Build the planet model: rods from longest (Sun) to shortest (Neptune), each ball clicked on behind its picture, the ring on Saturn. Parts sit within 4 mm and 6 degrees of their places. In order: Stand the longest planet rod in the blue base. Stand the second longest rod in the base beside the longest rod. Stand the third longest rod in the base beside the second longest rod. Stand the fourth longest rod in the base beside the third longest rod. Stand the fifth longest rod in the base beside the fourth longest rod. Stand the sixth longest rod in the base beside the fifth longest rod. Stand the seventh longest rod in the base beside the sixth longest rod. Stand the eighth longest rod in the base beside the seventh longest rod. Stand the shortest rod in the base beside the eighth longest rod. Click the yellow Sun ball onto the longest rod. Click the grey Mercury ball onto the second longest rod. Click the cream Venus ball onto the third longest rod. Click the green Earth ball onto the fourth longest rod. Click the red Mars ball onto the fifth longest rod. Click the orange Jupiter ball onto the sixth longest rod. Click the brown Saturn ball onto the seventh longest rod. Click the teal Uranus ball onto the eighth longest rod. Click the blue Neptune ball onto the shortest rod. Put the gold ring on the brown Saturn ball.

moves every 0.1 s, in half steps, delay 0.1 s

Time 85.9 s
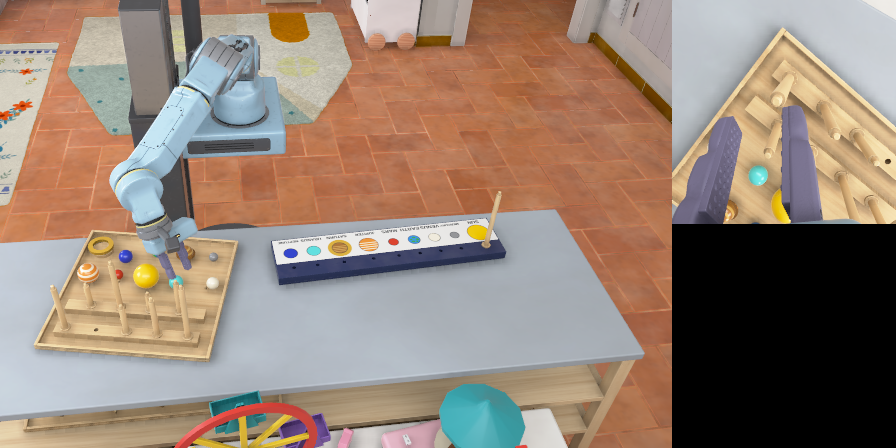C540 R434746491532590472433500426028e448673576

hold
hold
hold
R507518496
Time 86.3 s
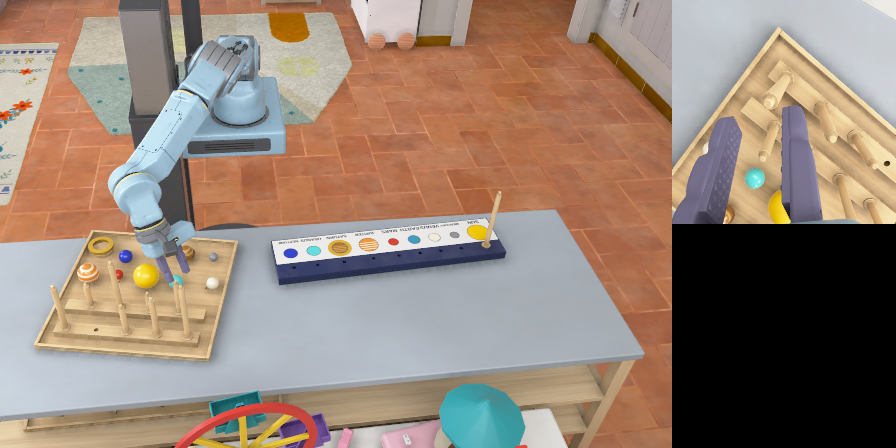C540 R433747491532590471433500426028e447673576

R512538492
R513552491
R510552494
R506546498
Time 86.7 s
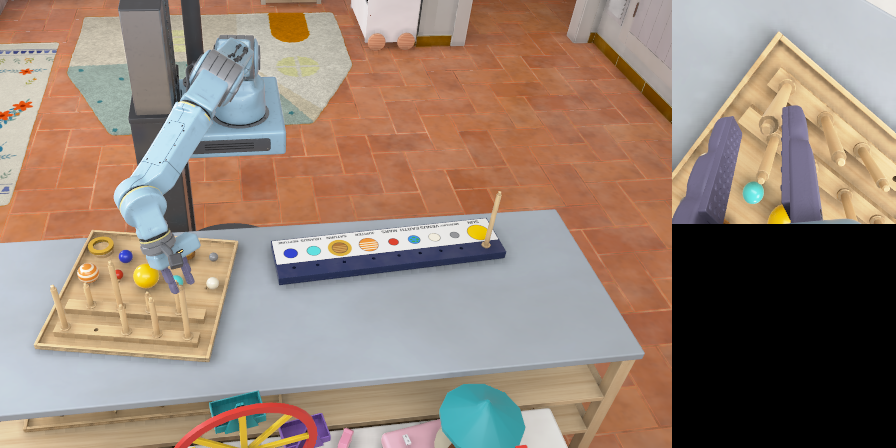C540 R436756489532590472433500426028e448677574

R502534499
R503524503
R507516505
R505506506
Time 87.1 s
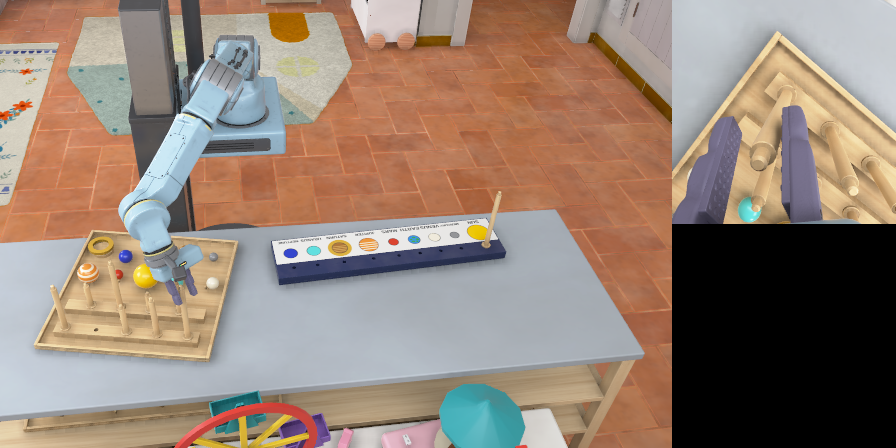C540 R437763489532590471433500426028e448682573

hold
R500500500
R500500500501500502472
hold
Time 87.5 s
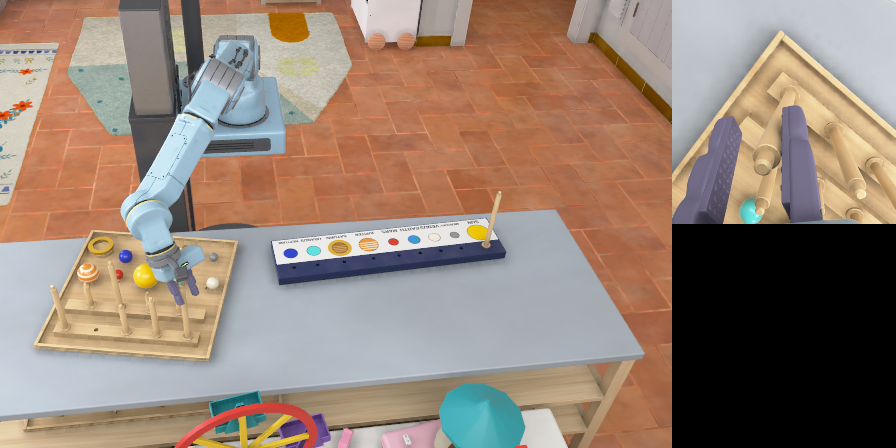C540 R437763490531591472433500426028e449682573

R500500500
hold
hold
hold
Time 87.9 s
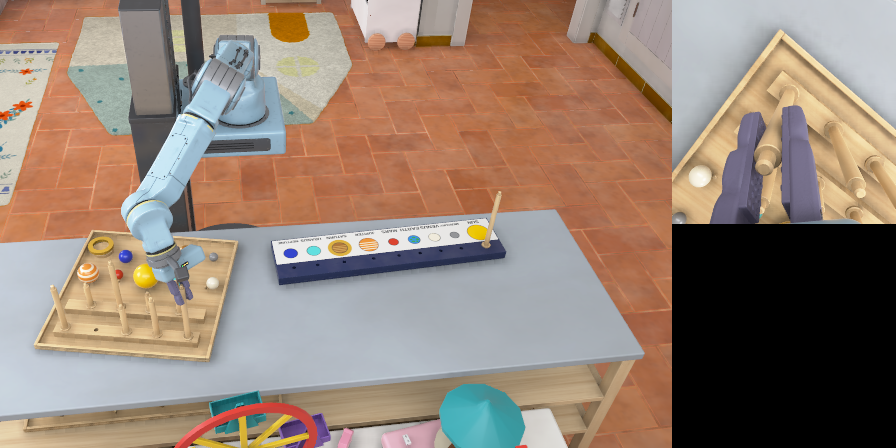C540 R437763490531591472433500426011e449682573

hold
hold
R500482500
R504462502
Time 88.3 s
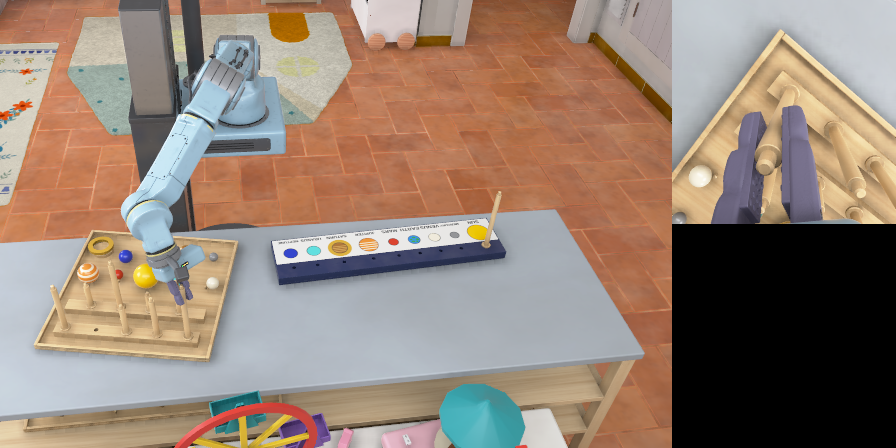C540 R437762490531591472433500426011e449681573

R523446511
R547448523500496500500
R574460536500494500500
R588482545500492500500
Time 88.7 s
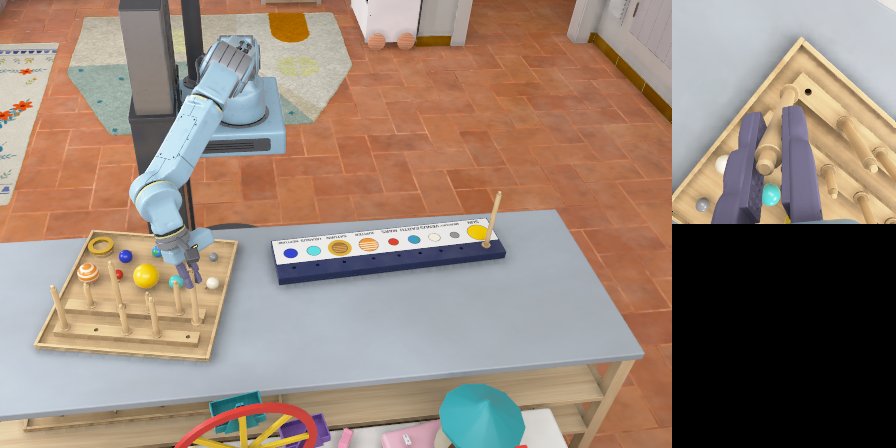C540 R444752494532591472434500424011e453673576

R600492550500490500500
R599498549500490500500
R599498549502490499500e548462533
R602498549502488499500
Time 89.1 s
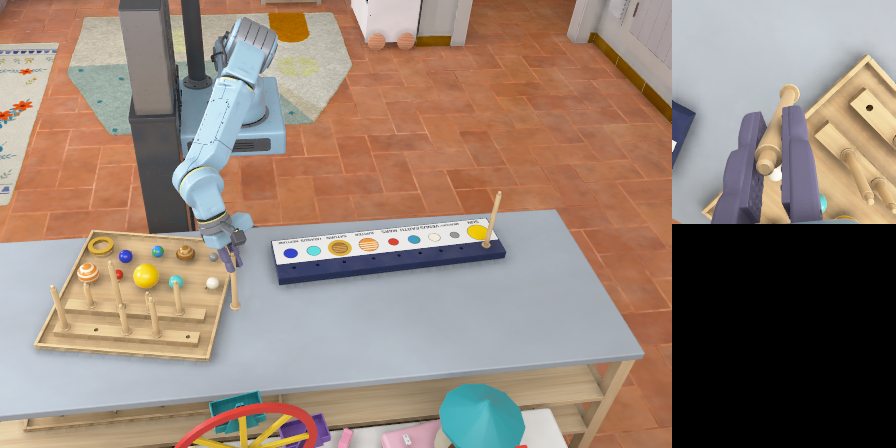C540 R465751504534591474440500420011e466662583

R600498550500488500500
R600500550500486500500
R600498550500486500500
R599498549500486500500
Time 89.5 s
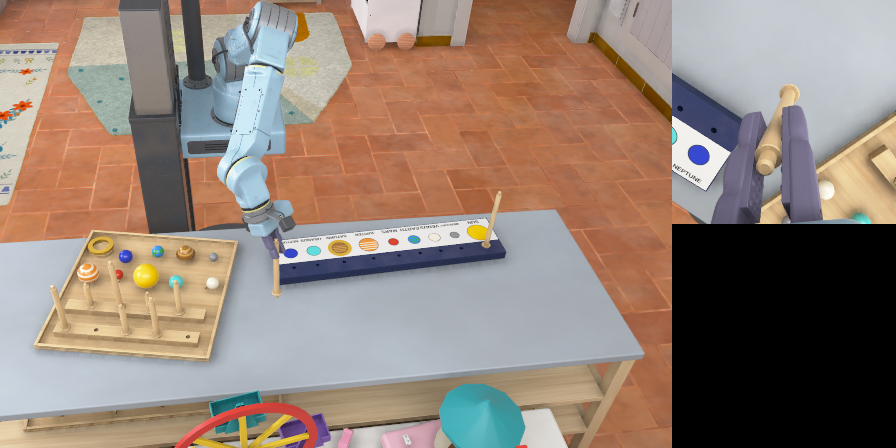C540 R490750517537590478449500414011e479655593

R600498550500484500500
R597498550501484502500
R598498547502486499500
R600500550502484499500
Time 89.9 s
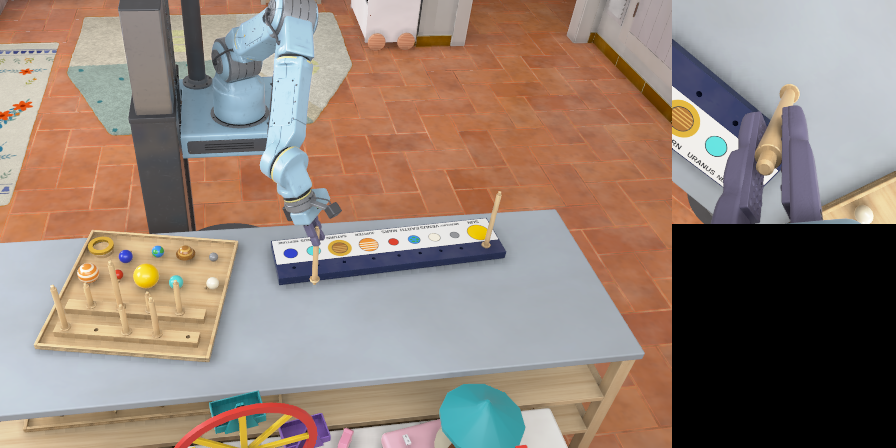C540 R509750527538591482458500409011e487652598

R602500552500484500500
R599498549500484500500
R597498550500484500500
R597498550500486500500
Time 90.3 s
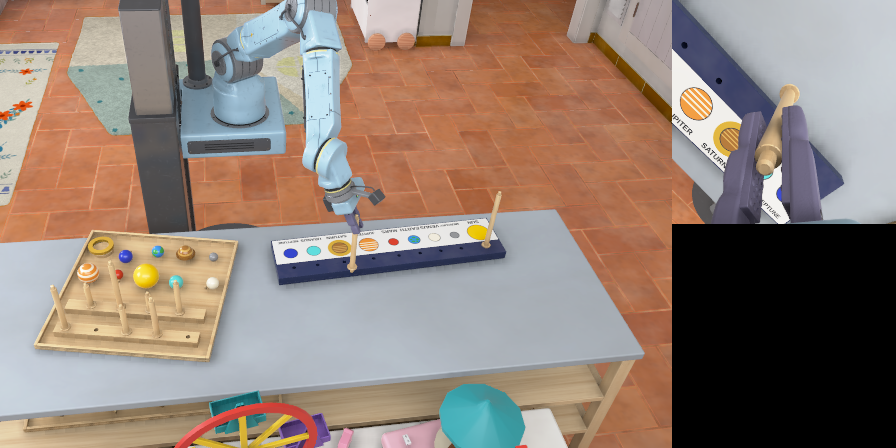C540 R533749539540591488471500404011e499652608

R602498552500486500500
R600498550500486500500
R599498549499486498500
R600498550499486498500e539514529
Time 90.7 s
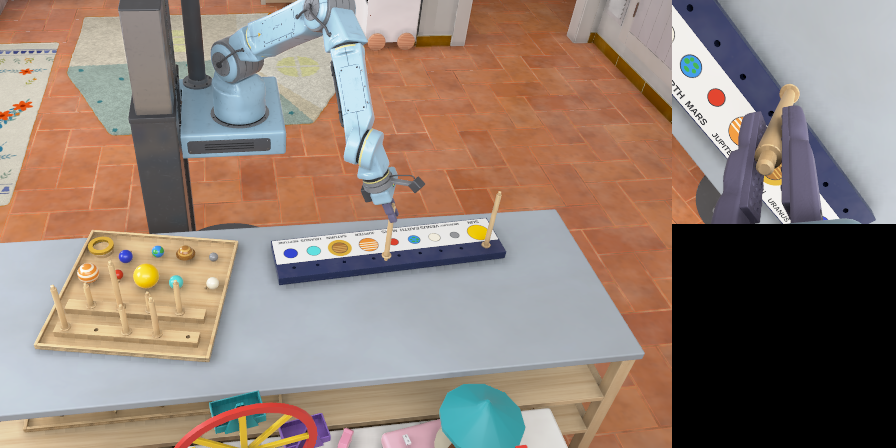C540 R555749551542591492481500402011e509654615

R597500550500488500500e539518529
R597498550500488500500e542522530
R602498552500488500500
R600500550500490500500
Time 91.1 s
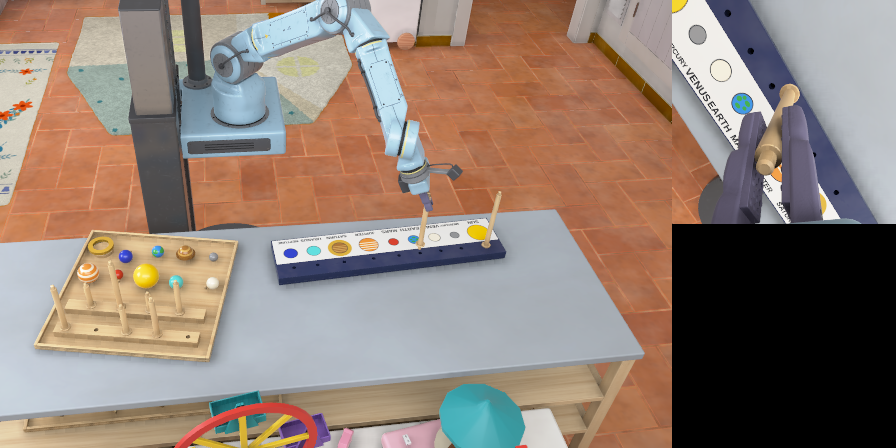C540 R574749560542591495490500401011e516657620

R595504547500492500500
R585510542500494500500
R565522528500496497500
R543528516500496497500
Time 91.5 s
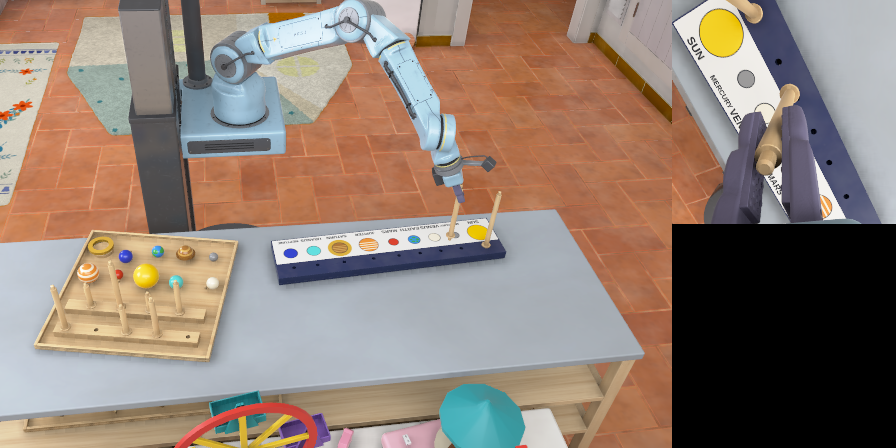C540 R594750570542591498495500400011e526665627

R521518506
hold
R498500501
hold
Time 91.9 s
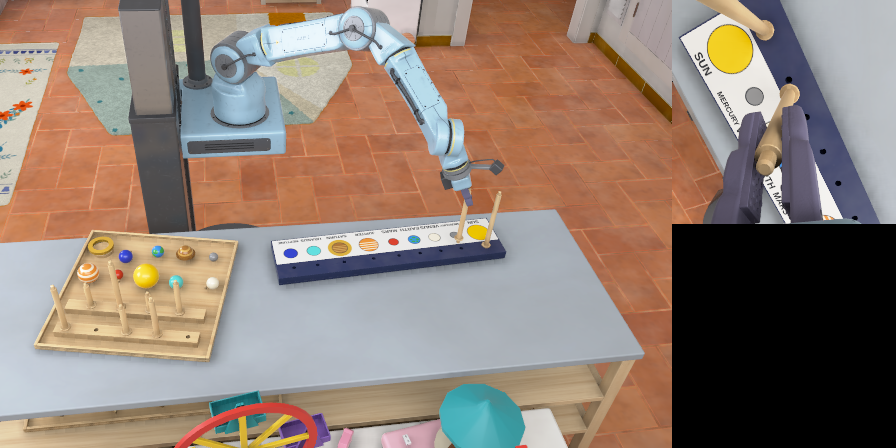C540 R597754572543590498496500400011e529670627

R503502500
R514510501500500503500
R524520500
R518524500
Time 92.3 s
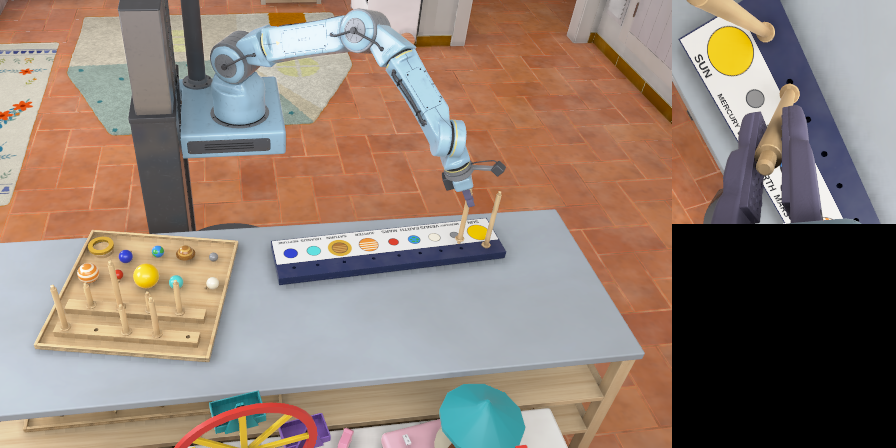C540 R599755572542591499496500400011e529671627

R506520498
R500516500
R500516500
R500516500
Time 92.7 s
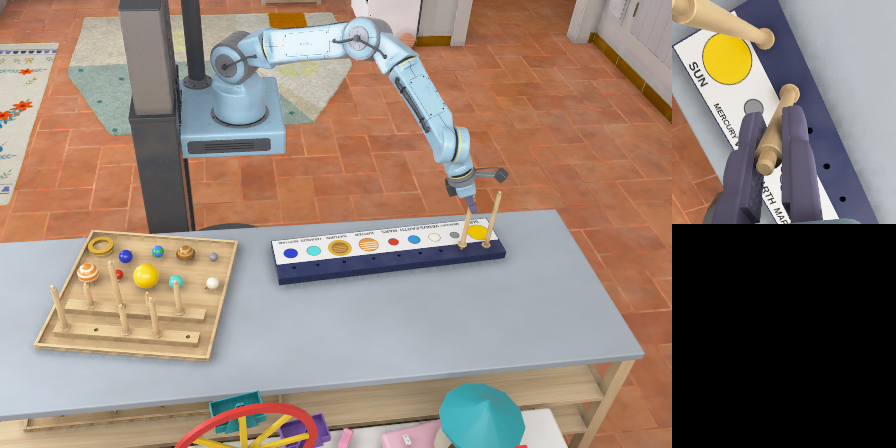C540 R601760572542591498496500400011e531676627

R500518500
R500520500
R500522500
R500524500
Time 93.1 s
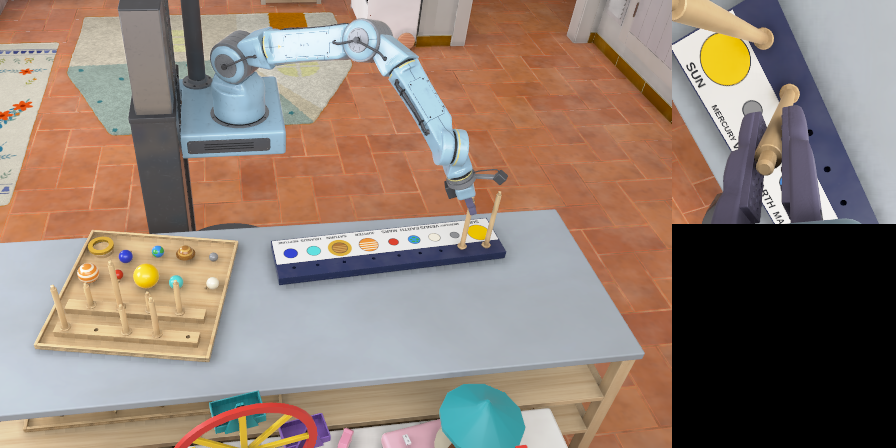C540 R601761572542591498496500400011e532677626

R500524500
R500512500
R500504500
R500502500
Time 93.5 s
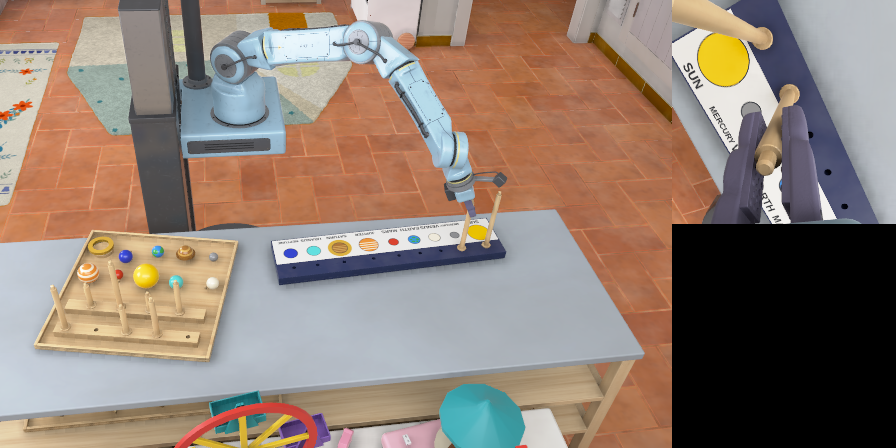C540 R601762572542591498496500400011e532678626

hold
hold
R498502501500500500511
hold
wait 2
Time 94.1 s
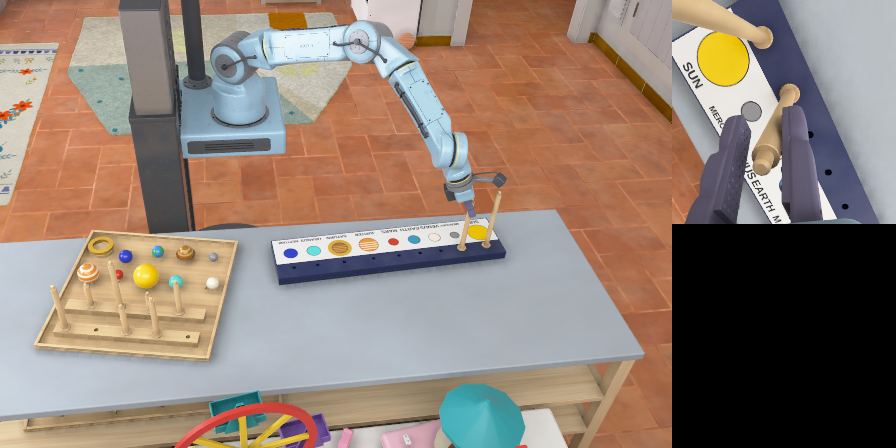C540 R601763572542591498496500400022e532678626

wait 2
R500482497
R499460493
R498434494
R490420495500500500506
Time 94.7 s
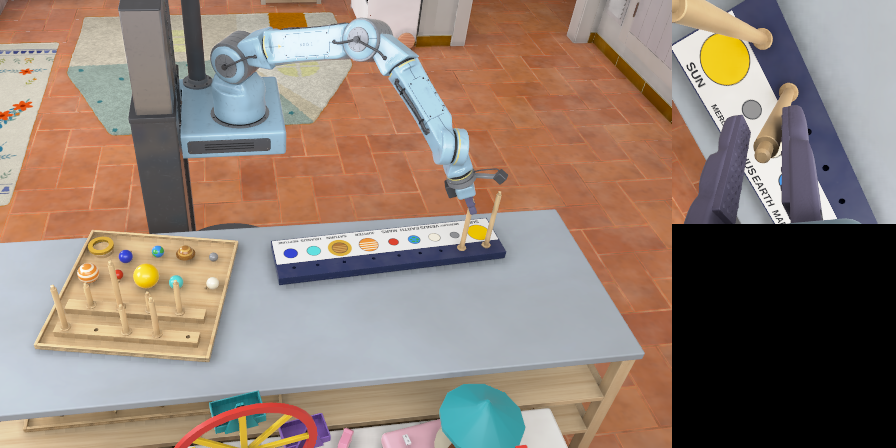C540 R601757571542591498496500400022e530674627

R458432489500502500500
R421456477501504502500
R401478470501504502500
R396492469500504500500
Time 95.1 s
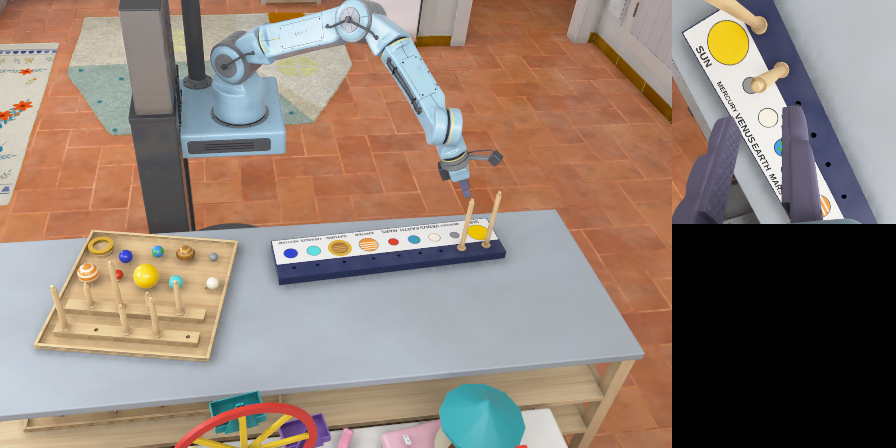C540 R592745568542591498495500400028e525664627

R393500469500504500500
R393502469498506501500
R394502471500506500500
R394502471501506502500
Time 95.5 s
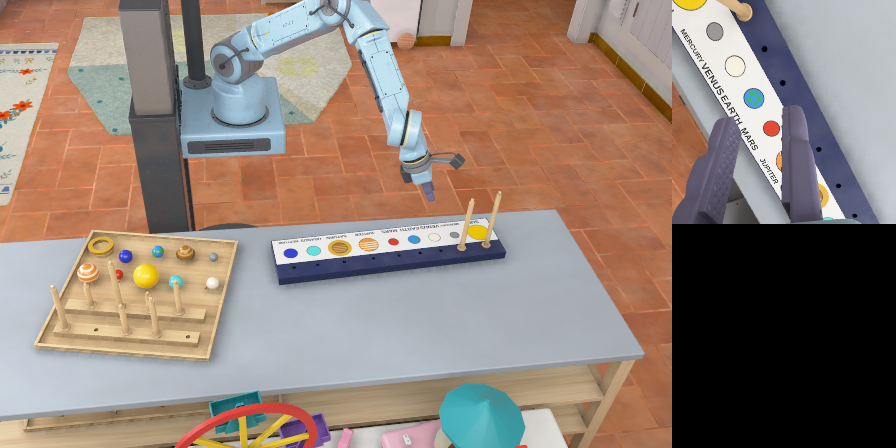C540 R569744561542591496491500400028e514653623

R394502468501506502500
R396502469500506500500
R393500469500508500500
R393500469501508502500
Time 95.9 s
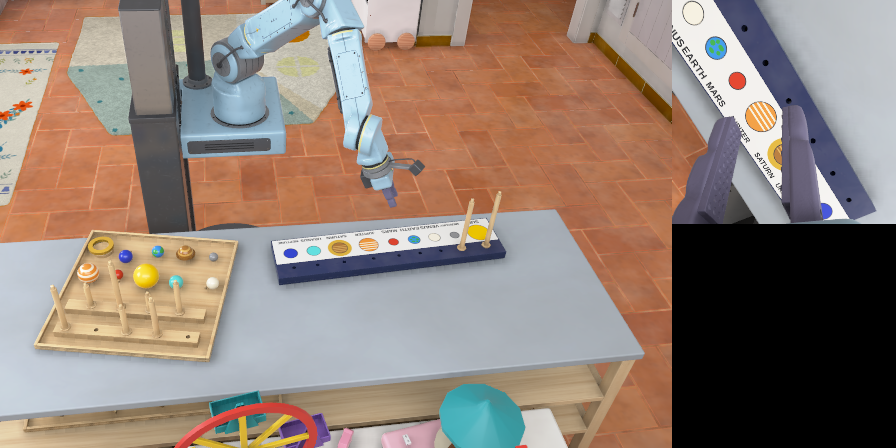C540 R546744555542591494487500401028e503646617

R397502471501506502500
R393502469500508500500
R393500469500508500500e442488471
R393500469500508500500
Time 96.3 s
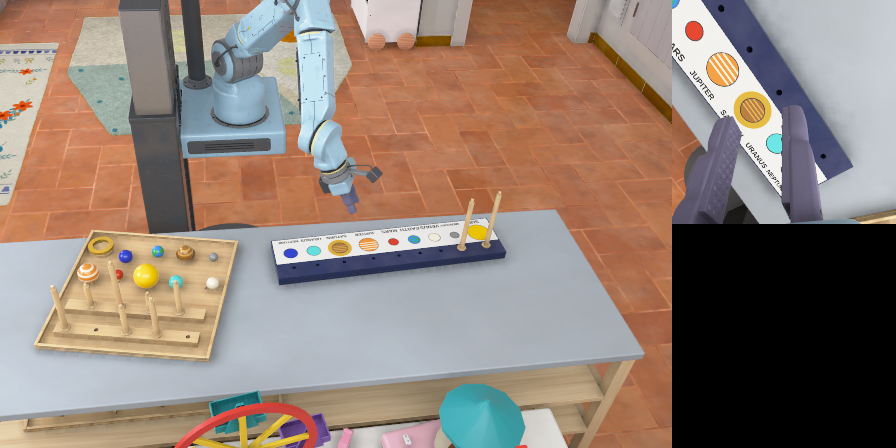C540 R520744547541591492480500402028e488642610

R393502469500508500500
R397502471500508500500
R393502469498508501500
R392502468501508502500
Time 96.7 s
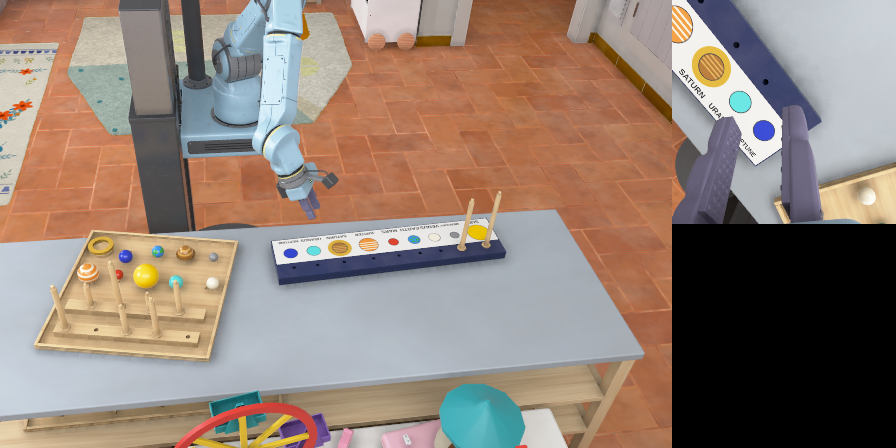C540 R497744540541591489475500403028e477641604

R394502471501508502500
R394502471500508500500
R394500471500508500500
R396500469500508500500
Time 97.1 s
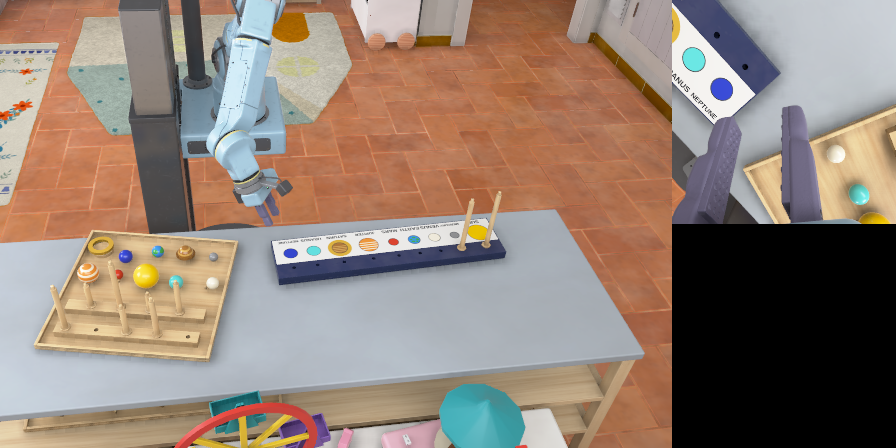C540 R476745534540591487470500405028e469643599

R396502469500508500500
R394502471500508500500
R393500469500508500500e438520475
R394500471498506501500
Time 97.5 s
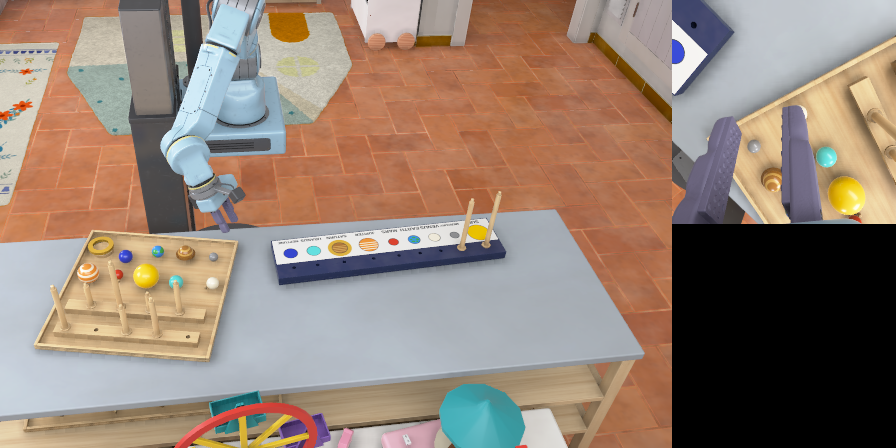C540 R451745527539591485463500407028e454648592

R394502471498506501500
R397502471500506500500
R393502469500506500500
R394500471500506500500
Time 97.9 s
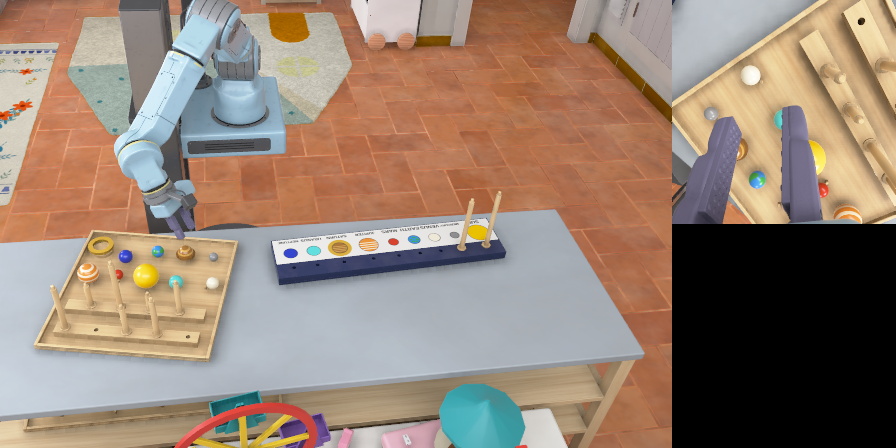C540 R427745520538591483459500409028e441654586

R394500471500506500500
R396502472
R401508472500504500500
R412514473
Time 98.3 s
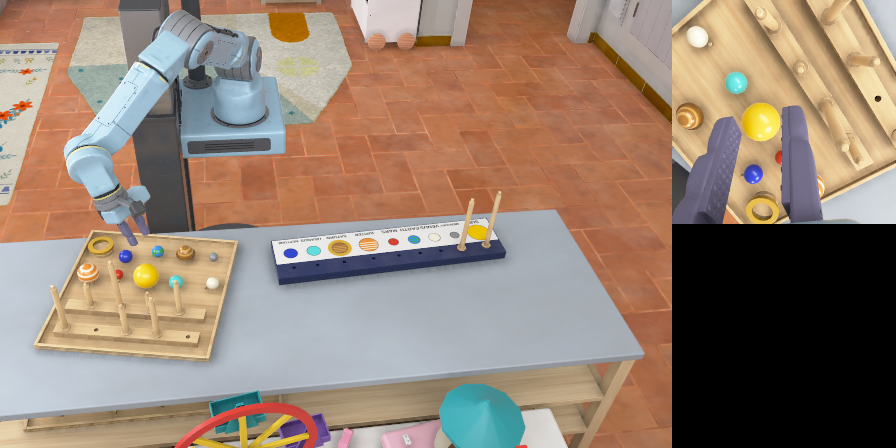C540 R404745513538591482456500410028e426665582

R436524479
R461530486497502500500
R486520493
hold
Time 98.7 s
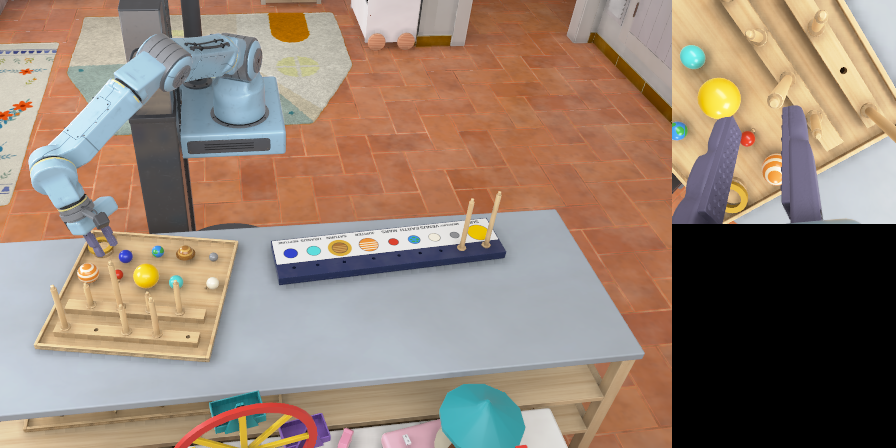C540 R392750509538591481454500411028e419674580

R502500499
hold
R502504499
R507518499
R514536498
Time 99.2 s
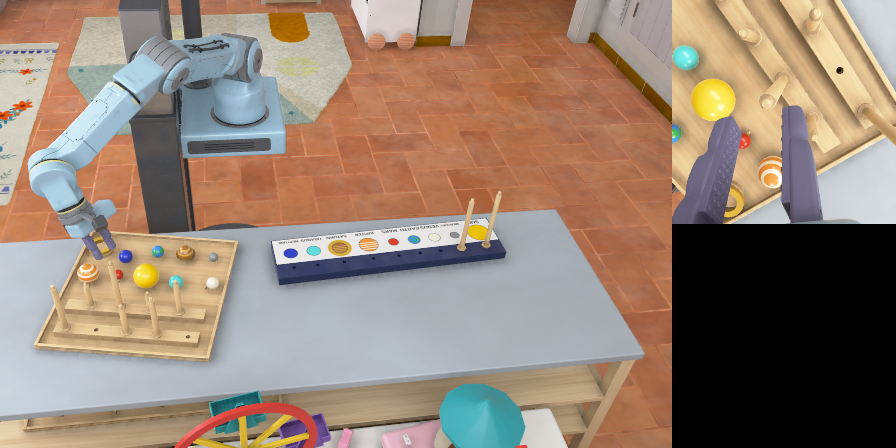C540 R392751509538591480454500411028e419674579

R516550497
R513554497
R506548498
R503534500
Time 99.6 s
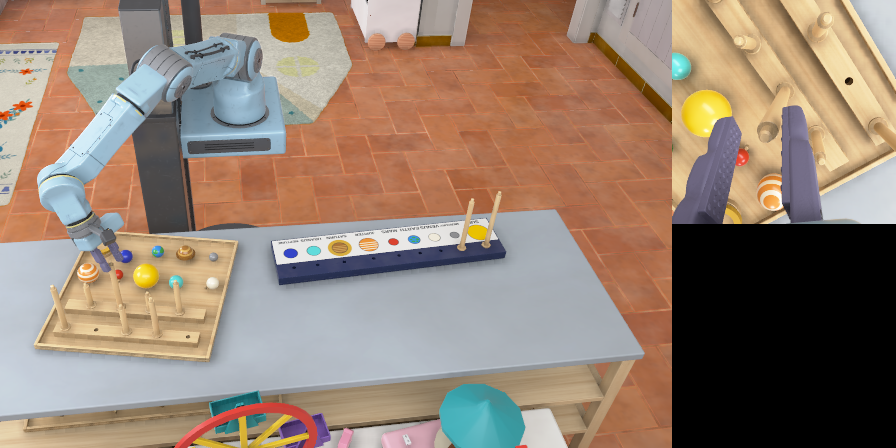C540 R395762508538591480454500411028e420680577

R502524506
R504514507
R502506506
hold
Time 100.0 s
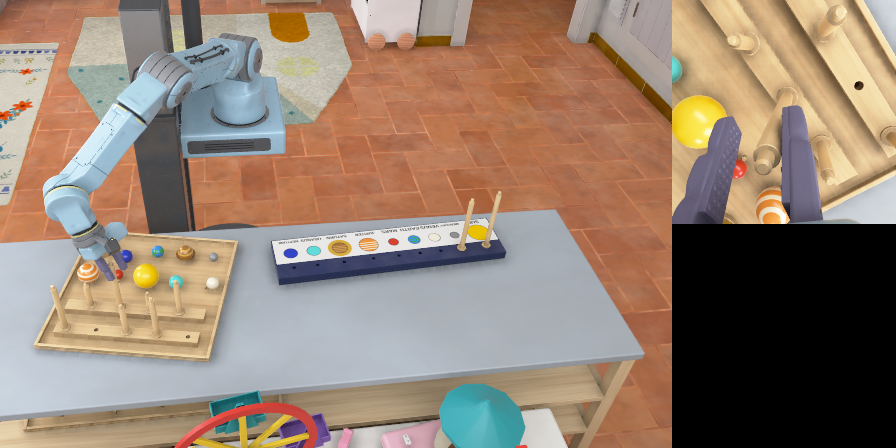C540 R396767509538591480454500411028e420681577

hold
R500500500500500500472
hold
hold
